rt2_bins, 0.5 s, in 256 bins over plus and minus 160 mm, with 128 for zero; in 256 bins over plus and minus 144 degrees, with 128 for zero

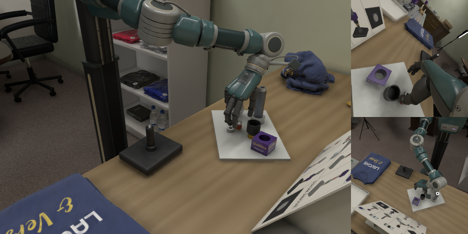R 600 -50 85, -1 1 -100, -21 -98 -1, 68, tips 15 5 125, 24 88 125, 6 88 125, -10 40 66, -21 39 60. Camera 884 -742 519, -53 68 -51, 80 60 -1

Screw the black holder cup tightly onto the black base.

0 131 131 128 128 128 143 73 128 128 128 128 128 128 128 128 128 128 128 128 128 128 128
